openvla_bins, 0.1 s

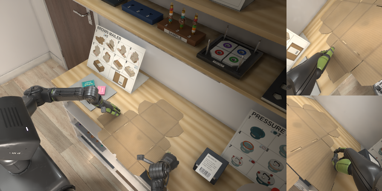R 111 352 1114, 2 63 78, 55 -66 51, 0, tips 33 78 95, 29 110 121, 5 41 64, -10 38 59, -22 37 54. L -222 129 1280, -27 77 58, -76 20 -62, 27, tips 56 -104 75, 26 -140 102, 4 -152 103, -18 -145 97, -40 -123 85. Base. Camera 1876, 0 -66 -75

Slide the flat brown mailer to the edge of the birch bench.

124 131 126 128 128 128 0 128 128 128 128 128 128 128 128 128 128 128 128 128 128 128 122 133 124 128 128 128 71 128 128 128 128 128 128 128 128 128 128 128 128 128 128 128 128 128 128
